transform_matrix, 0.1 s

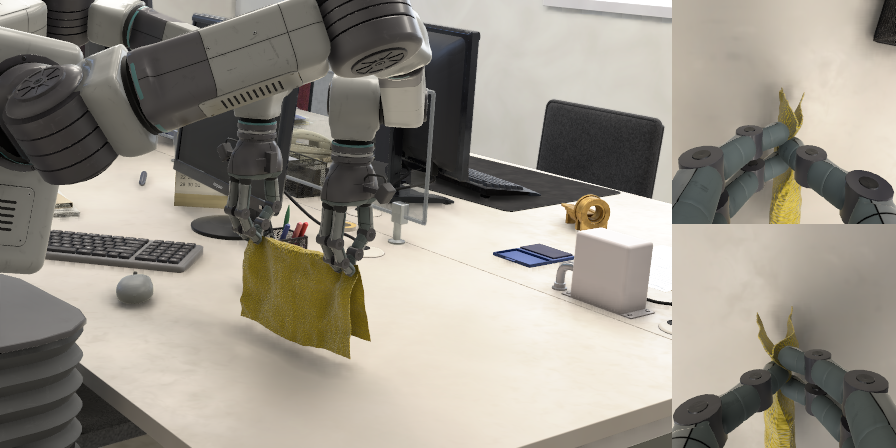R 559 -219 158, 0 0 -100, -100 -3 0, 0, tips 0 -6 146, 12 4 147, -12 4 147. L 555 -11 158, 0 -1 -100, 100 2 0, 0, tips 0 5 146, 12 -5 147, -12 -3 147. Camera -518 -1330 603, 67 70 -24, 73 -68 5
right matrix: 0.027 -1.000 -0.001 0.559 -1.000 -0.027 -0.003 -0.219 0.003 0.001 -1.000 0.158; gripper: 0.000; thumb: 0.000 -0.006 0.146; index: 0.012 0.004 0.147; middle: -0.012 0.004 0.147
left matrix: -0.021 1.000 0.000 0.555 1.000 0.021 -0.006 -0.011 -0.006 0.000 -1.000 0.158; gripper: 0.000; thumb: 0.000 0.005 0.146; index: 0.012 -0.005 0.147; middle: -0.012 -0.003 0.147

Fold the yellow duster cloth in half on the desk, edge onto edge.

right thumb: 0.000 0.022 0.128; index: 0.012 -0.018 0.134; middle: -0.012 -0.019 0.134
left thumb: 0.000 -0.024 0.127; index: 0.012 0.017 0.134; middle: -0.012 0.019 0.134
